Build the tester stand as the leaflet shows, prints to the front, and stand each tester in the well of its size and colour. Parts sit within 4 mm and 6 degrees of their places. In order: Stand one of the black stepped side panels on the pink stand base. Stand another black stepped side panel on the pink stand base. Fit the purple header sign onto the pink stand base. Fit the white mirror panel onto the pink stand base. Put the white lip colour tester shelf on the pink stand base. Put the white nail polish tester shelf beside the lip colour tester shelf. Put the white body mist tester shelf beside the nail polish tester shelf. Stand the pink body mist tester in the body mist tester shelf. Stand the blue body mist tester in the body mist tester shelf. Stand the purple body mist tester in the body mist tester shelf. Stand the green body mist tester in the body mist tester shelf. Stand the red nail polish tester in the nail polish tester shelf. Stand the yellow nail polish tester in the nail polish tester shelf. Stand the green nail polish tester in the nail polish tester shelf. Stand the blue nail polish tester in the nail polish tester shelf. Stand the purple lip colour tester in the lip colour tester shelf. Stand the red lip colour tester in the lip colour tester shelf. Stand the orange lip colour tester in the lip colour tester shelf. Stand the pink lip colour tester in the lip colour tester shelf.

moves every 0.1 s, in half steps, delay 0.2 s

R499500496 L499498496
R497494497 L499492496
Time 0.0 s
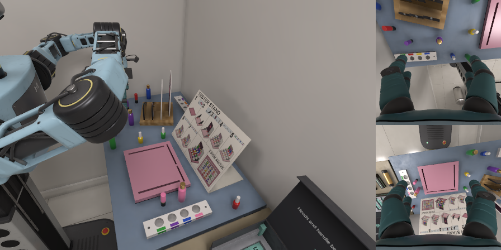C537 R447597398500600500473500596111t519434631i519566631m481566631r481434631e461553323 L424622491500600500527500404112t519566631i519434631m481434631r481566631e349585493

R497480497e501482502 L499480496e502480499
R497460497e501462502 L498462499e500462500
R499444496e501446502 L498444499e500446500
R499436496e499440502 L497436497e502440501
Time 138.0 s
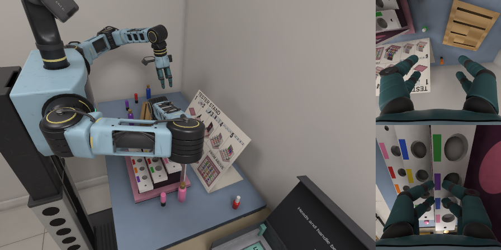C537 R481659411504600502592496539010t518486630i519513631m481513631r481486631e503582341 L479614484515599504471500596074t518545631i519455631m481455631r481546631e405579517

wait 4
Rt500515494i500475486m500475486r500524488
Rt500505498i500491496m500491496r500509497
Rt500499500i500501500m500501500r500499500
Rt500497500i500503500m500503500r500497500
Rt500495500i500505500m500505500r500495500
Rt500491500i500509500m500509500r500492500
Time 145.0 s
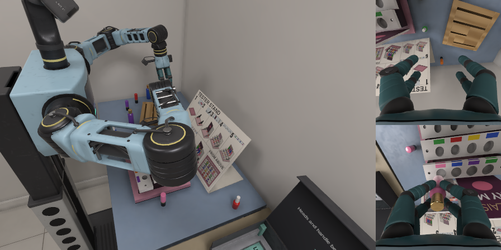C537 R493636394516599505465501594005t519489631i519510631m481510631r481488631e497570317 L479614484515599504471500596074t518545631i519455631m481455631r481546631e405579517

Rt500501500m500499500
Rt500502500i500498499m500498499r500503499
hold
Rt499501500i500498499m500498499r500502499
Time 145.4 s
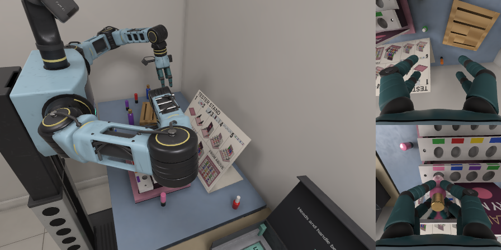C537 R492639395516598507462500592006t519489630i519511631m481511631r481488631e497572317 L479614484515599504471500596074t518545631i519455631m481455631r481546631e405579517

Ri500499500m500499500
Rt499500500r500501500
Rm500499500
Rm500500499
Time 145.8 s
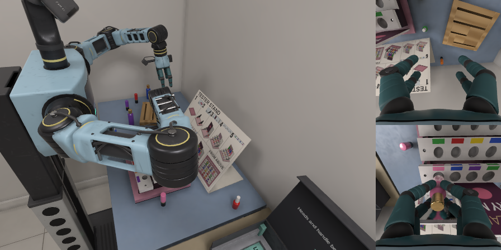C537 R492639395516598507462500592006t519489631i519511631m481511631r481489631e497572317 L479614484515599504471500596074t518545631i519455631m481455631r481546631e405579517

Ri500500499r500501500
hold
hold
R498502499m500500501
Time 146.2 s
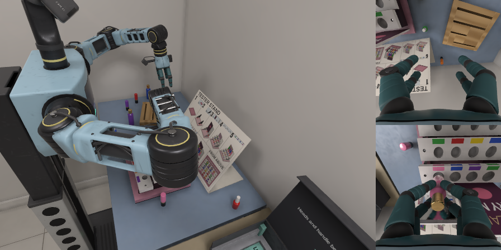C537 R492639395516598507462500592006t519489631i519511631m481511631r481488631e497572317 L479614484515599504471500596074t518545631i519455631m481455631r481546631e405579517

R500506500499500502500
R500510500
R500512500
R496512499
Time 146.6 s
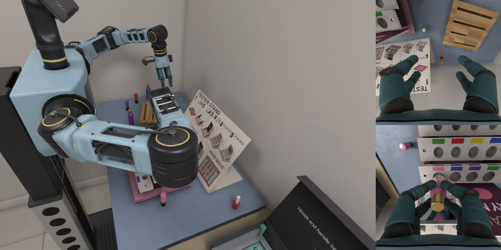C537 R492640395516599506462500592006t519489631i519512630m481512631r481489631e497572318 L479614484515599504471500596074t518545631i519455631m481455631r481546631e405579517

R491508496
R491506496499500502500
R495506497498500507500
R502508501497500511500
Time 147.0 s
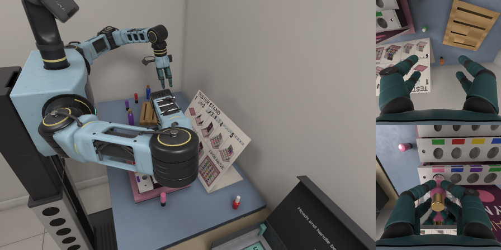C537 R492642395515599506462500592006t519489631i519512630m481511631r481489631e498573318 L479614484515599504471500596074t518545631i519455631m481455631r481546631e405579517

R507508502495500514500
R509508504495500514500
R509508504495500514500
R509508504495500514500
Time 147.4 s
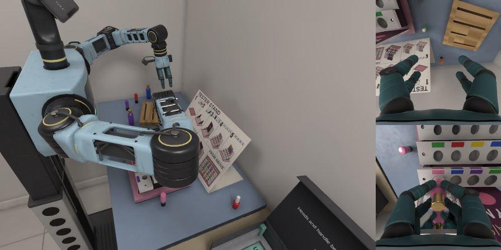C537 R492643395510599504462500592006t519489631i519512630m481511631r481489631e498574319 L479614484515599504471500596074t518545631i519455631m481455631r481546631e405579517

R509508504495500512500
R509508502495500512500
hold
hold
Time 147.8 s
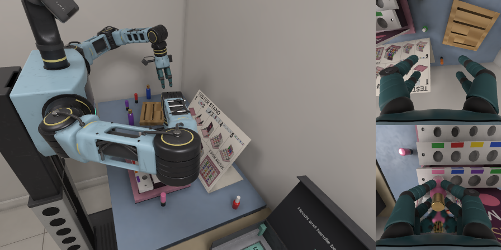C537 R494645396501600501462500592006t519489631i519512630m481512631r481489631e499575321 L479614484515599504471500596074t518545631i519455631m481455631r481546631e405579517

hold
hold
R499500498
hold
hold
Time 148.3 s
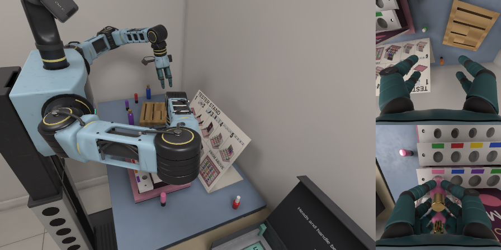C537 R495645396498600499462500592006t519489631i519512630m481511631r481489631e499575321 L479614484515599504471500596074t518545631i519455631m481455631r481546631e405579517

hold
Rt499499501i500500501r500499500 L490508517500492500500t500494500i500506500m500506500r500494500
Rt499496501i500502501m500503500r500497500 L479520539501480502500t500488500i500512500m500512500r500488500
Rt499492500i500507501m500508500r500492500 L465534569499466504500t500488500r500488500
Rt500489500i500511500m500511500r500489500 L455546595497454505500t500488500i500512500m500512500r500488500
Rt500491500i500511500m500511500r500490500 L449554611497446505500t500495500i500511500m500511500r500489500
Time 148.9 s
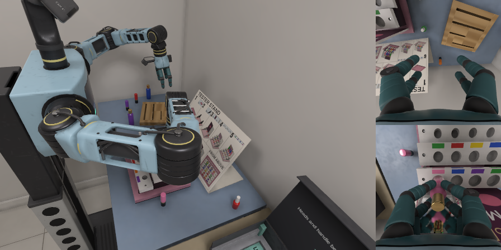C537 R495645396498600499462500592007t519489631i519512631m481512631r481488631e499575321 L478616487514599505467500594065t518540631i519459631m481459631r481541631e403579518

L445558620497442505500t500495500i500505500m500505500r500495500
Ri500503500m500503500r500497500 L442558623498440507500t500496500i500505500m500505500r500495500
L440560624497440505500t500494499i500507498m500507498r500493498
L440560624497440505500t500498500i500503500m500503500r500497500
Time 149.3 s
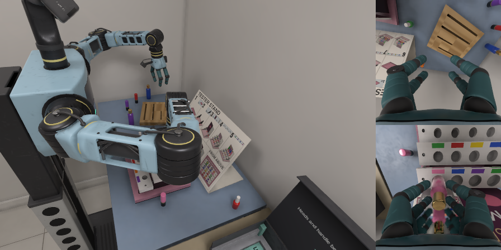C537 R495645396498600499462500592028t519478631i519523631m481522631r481478631e499575321 L470624504510599506442501581042t518530631i519471631m481471631r481529631e391582520

L442560623497440505500t500495499i500509498m500509498r500491498
L442558623497442505500t500501501i500499501m500499501r500501501
R499496498 L442558623497440503500
R499476498 L442560625497440503500i500496501m500496501r500504501
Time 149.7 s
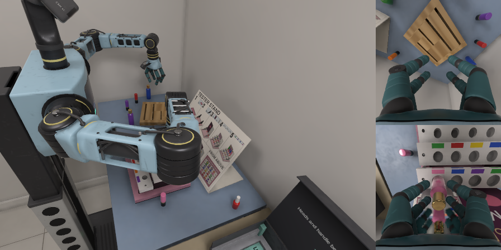C537 R495645396498600500462500592030t519477631i519523631m481523631r481477631e499575321 L460635525505600505417501556033t518525631i519476631m481476631r481524631e381584519

R499452496 L442560623497440503500t500501500
R498428494 L443560621496442501500
R496416486500498500500 L446558616496444501500e519506503
R492422463501494496500 L456558601498454501500
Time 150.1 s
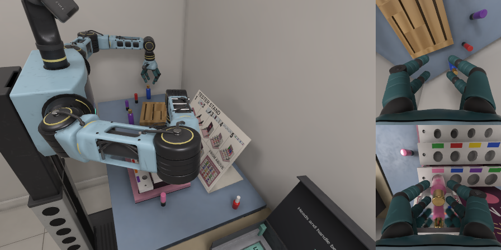C537 R495642396499600500462500592030t519477631i519523631m481523631r481477631e499574321 L451645547501600503403500524035t518526631i519475631m481475631r481525631e378585519

R496434437502488493500 L470556582500466500500
R523440417504486491500 L486550556502480499500
R559440412505484488500 L495540535502490499500
R594438417505484488500e454498427 L502524516
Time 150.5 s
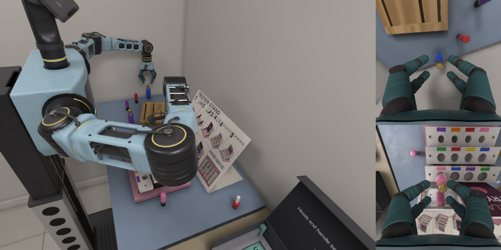C537 R495628390502600501458500591030t519477631i519523631m481523631r481477631e494570310 L442657566500600499400499495035t518526631i519474631m481474631r481526631e384588519

R613442426505486488500 L503512505
R614454439503486489500
R606468449503486489500
R585484461504488491500
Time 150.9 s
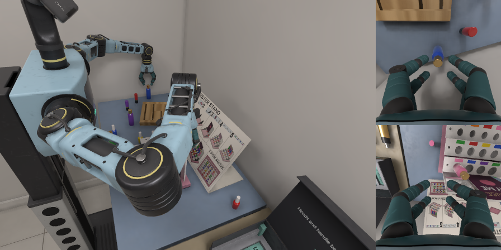C537 R507619379507600505451499587030t519477631i519523631m481523631r481477631e488570301 L442661570500600500400499492035t518526631i519474631m481474631r481526631e387589519

R563494471504492491500
R537498482
R518500489501498496500
hold
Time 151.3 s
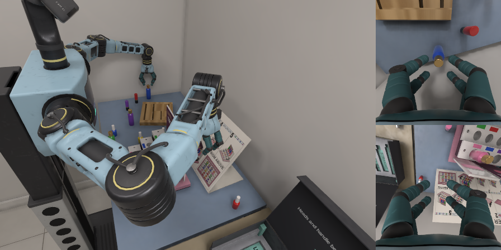C537 R524615372511599508445499583030t519477631i519523631m481523631r481477631e486572298 L442661570500600500400500492035t518526631i519474631m481474631r481526631e387589519

hold
hold
L499516496
L499534496
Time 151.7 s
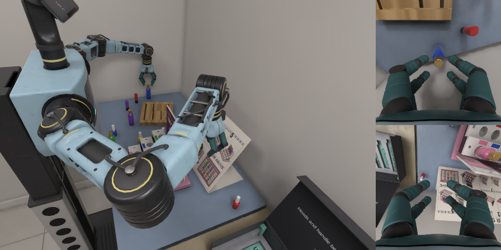C537 R525615371513599509444500583030t519477631i519523631m481523631r481477631e486572298 L442661570500600500400500492035t518526631i519474631m481474631r481526631e387589519

L498550494
L499554496499500498500
L499550496
L499542496t500494500i500506500m500506500r500494500
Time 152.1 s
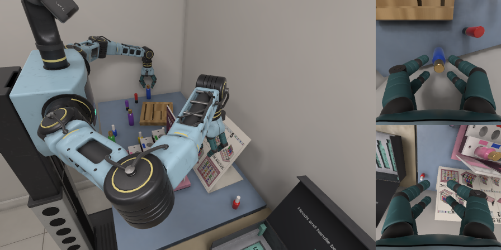C537 R525615371513599509444500583030t519477631i519523631m481523631r481477631e486572298 L442667569500600500400500492035t518526631i519474631m481474631r481526631e388591519

L498526499t500488500i500512500m500513500r500488500
Lt500488500i500512500r500488500
L499502498t500498499i500504499m500504499r500496499
Lt500492497i500512496m500512496r500488496
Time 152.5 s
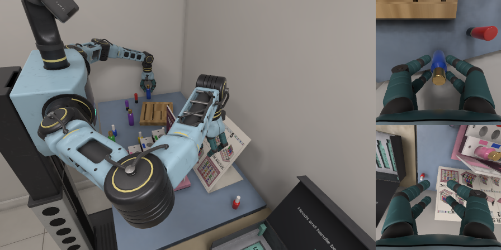C537 R525615371513599509444500583030t519477631i519523631m481523631r481477631e486572298 L442674569500600499400500492022t518519631i519481631m481481631r481519631e390593519

Lt500487495i500520492m500519492r500481492
Lt500483493i500524489m500524489r500476489
Lt500486494
L499494496r500481491
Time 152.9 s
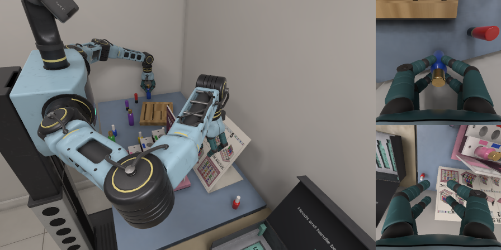C537 R525615371513599509444500583030t519477631i519523631m481523631r481477631e486572298 L442674569500600500400500492006t519512630i519489630m481490629r481511629e390594519

L498482492t499489495i500518491m500517491r500482491
L498468486t499491496i500516492m500516492r500484492
L498456461i500515493m500514493r500485493
L499446434t499492497i500514493r500486493
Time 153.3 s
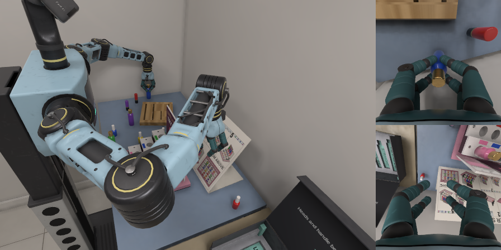C537 R525615371513599509444500583030t519477631i519523631m481523631r481477631e486572298 L443673569500600500400500492003t519510629i519490629m481491629r481510629e390593519

L502436400m500513494r500486494
L503426379t499493497i500513494r500487494
L503422365m500512494
L506422360500504500500t499493497i500512494r500488494
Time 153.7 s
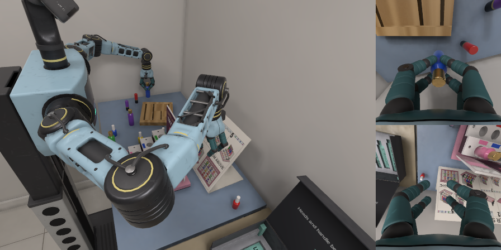C537 R525615371513599509444500583030t519477631i519523631m481523631r481477631e486572298 L443664558501600500400501492004t519510629i519490629m481491629r481510629e381589519

L511428356500510500500i500512495m500511495r500488495
L515436353501516502500
L522444349501522502500i500511495
L528450348501530502500t499494498r500489495
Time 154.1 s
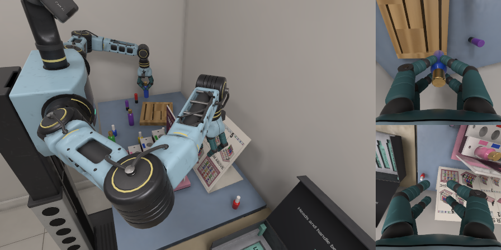C537 R525615371513599509444500583030t519477631i519523631m481523631r481477631e486572298 L445650532501600502400501496004t519510629i519490630m481491629r481510630e370584517

L532458347502534501500
L534462346502538499500
L534462346504540499500e574504513
L534462346504540499500i500510496m500510496r500490496e590502511
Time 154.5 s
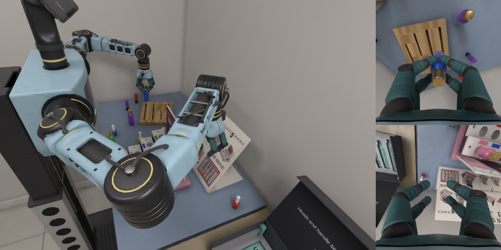C537 R525615371513599509444500583030t519477631i519523631m481523631r481477631e486572298 L450644510501600504401500512004t519511630i519490630m481491629r481510630e372584518

L534462346504540499500t499494498m500509496e609502506
L534464346504540499500e622504501
L534464346504540499500t499495498e638504488
L534464346503540497500i500509496m500509496r500491496e648498473
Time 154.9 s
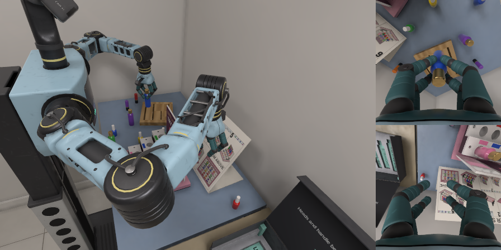C537 R525615371513599509444500583030t519477631i519523631m481523631r481477631e486572298 L457637481503600507407500537004t519511630i519490630m481491630r481511630e391585519

L534464346503540497500m500508496e654494457
L536464348503540497500t499496498i500508496r500492496e656486440
L538468347503542497500m500507497r500492497
L542476348503542497500
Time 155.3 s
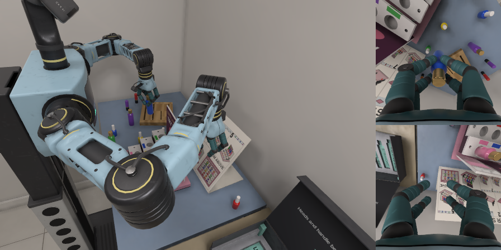C537 R525615371513599509444500583030t519477631i519523631m481523631r481477631e486572298 L462632459506599509416500554004t519511630i519490630m481490630r481511630e410585516

L551488350503544495500t499494498i500509496m500509496r500490496
L560502354503546495500i500511495m500510495r500489495
L568514360500548494500t499493497m500511495
L572526367500548494500r500489495
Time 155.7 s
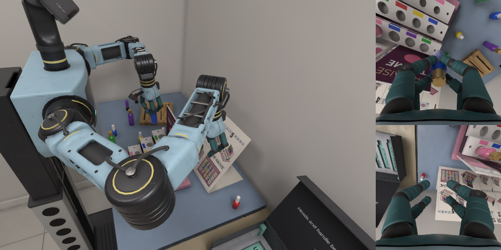C537 R526615371513599509444500583030t519477631i519523631m481523631r481477631e486572298 L472628432510599510434499575004t519511630i519490629m481490630r481511630e440582497

L568534383500544494500m500510495
L561538401500538492500
L540542433500526494500
L523540463498516494500e514508465
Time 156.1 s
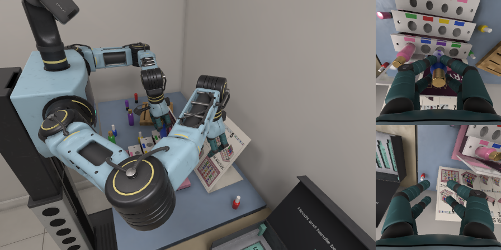C537 R526615371513599509444500583030t519477631i519523631m481523631r481477631e486572298 L483633413513599509453499588004t519510629i519490629m481491629r481510630e450583483

L508528483e505508486
Le501506496
L498506499
hold
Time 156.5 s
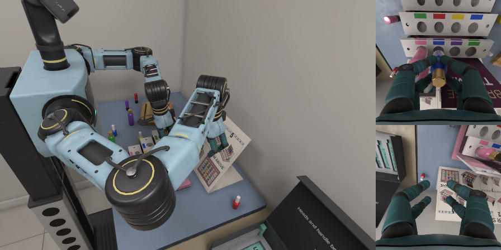C537 R525615371513599509444500583030t519477631i519523631m481523631r481477631e486572298 L488639406517598507461500592004t519510629i519490629m481491629r481510629e453585475

L498500501
hold
hold
hold
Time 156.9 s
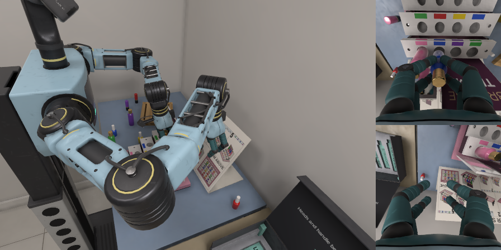C537 R526615371513599509444500583030t519477631i519523631m481523631r481477631e486571298 L488639406517598507461500592004t519510629i519490629m481491629r481510629e453586475

L495498505
hold
hold
hold
hold
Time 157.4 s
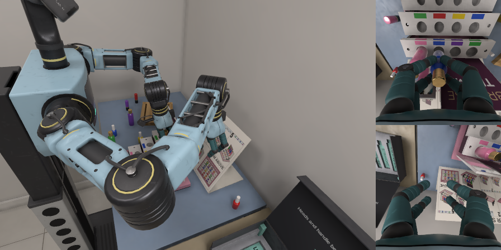C537 R526615371513599509444500583030t519477631i519523631m481523631r481477631e486571298 L488639407517598507461500592004t519510629i519490629m481491629r481510629e453586475

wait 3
L496500501
L496504501502500499500
L494508500
L494512500
L494512500
L491510498
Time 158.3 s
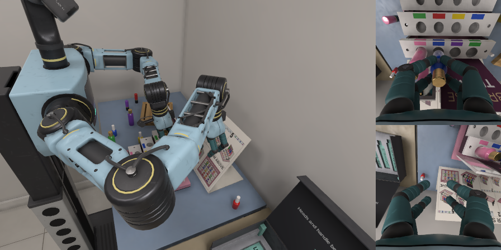C537 R526615371513599509444500583030t519477631i519523631m481523631r481477631e486571298 L487640407517598508461500592004t519510629i519490629m481491629r481510629e453586475

L489508499
L491506498499500502500
L494504502497500505500
L501506502496500509500
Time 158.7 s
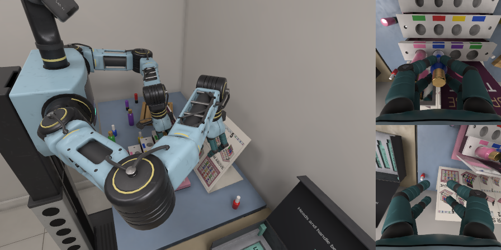C537 R526615371513599509444500583030t519477631i519523631m481523631r481477631e486571298 L486642406517598508461500592004t519510629i519490629m481491629r481510629e453587475

L503506505495500512500
L505508505495500512500
L508506506495500512500
L507506504495500512500
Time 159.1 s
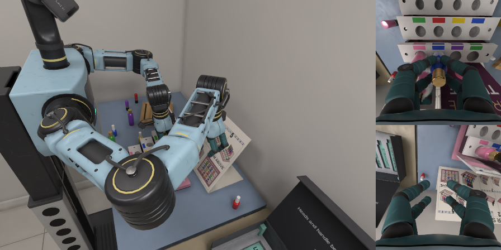C537 R526615371513599509444500583030t519477631i519523631m481523631r481477631e486571298 L487643406512599506461499592004t519510629i519490629m481491629r481510629e453588475

L507506504495500514500
L507508504495500514500
L505506505494500510500
hold
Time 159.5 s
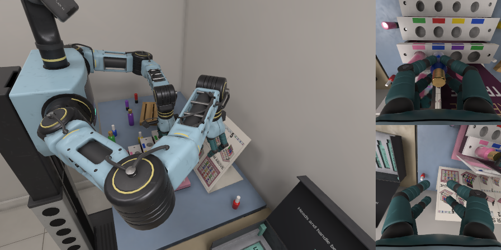C537 R525615371513599509444500583030t519477631i519523631m481523631r481477631e486571298 L488644407504600503461499592004t519510629i519490629m481491629r481510629e453590475

hold
L499498502500500500500
hold
hold
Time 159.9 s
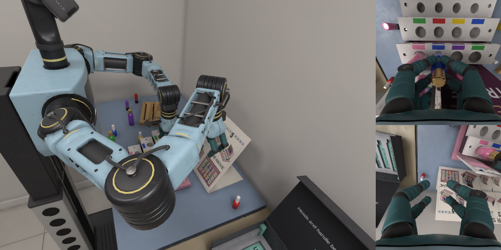C537 R526615371513599509444500583030t519477631i519523631m481523631r481477631e486571298 L489645407501600501461500592004t519510629i519490629m481491629r481510629e452591475

L496500501m500511495
L496500501t499498499i500506498m500505498r500494498
Lt499506501i500495501m500495501r500505501
Lt499512502i500488502m500487502r500512502
Lt500512502i500486502m500486502r500513502
Lt500511501i500487501m500487501r500512501
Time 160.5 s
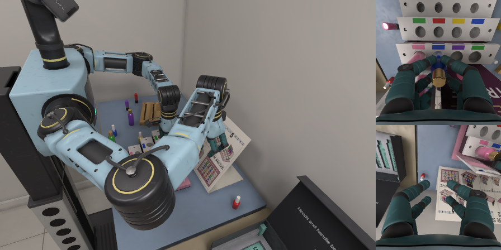C537 R526615371513599509444500583030t519477631i519523631m481523631r481477631e486571298 L489645407501600501461499592006t519512630i519490630m481490629r481511630e452591474

Lt500504500i500494500m500494500r500506500
Lt500501500i500499500m500499500r500502500
L496494501t500498500r500499500
L496476501
